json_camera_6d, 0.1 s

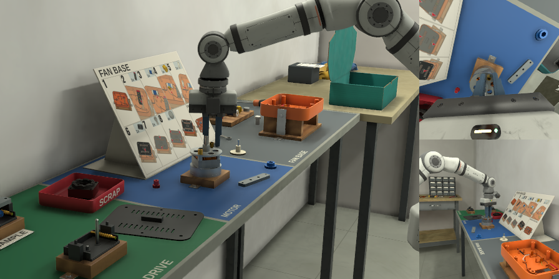R 5 4 1543, -2 96 26, 100 1 3, 16. Camera 498, 2 -96 -26
{"arm": {"position": [0.005, 0.004, 1.543], "rotation": [-0.023, -0.264, 0.964, 1.000, 0.012, 0.027], "gripper": 0.016}}

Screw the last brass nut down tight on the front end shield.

{"arm": {"position": [0.005, 0.004, 1.543], "rotation": [-0.490, -0.241, 0.838, 0.872, -0.114, 0.477], "gripper": 0.016}}
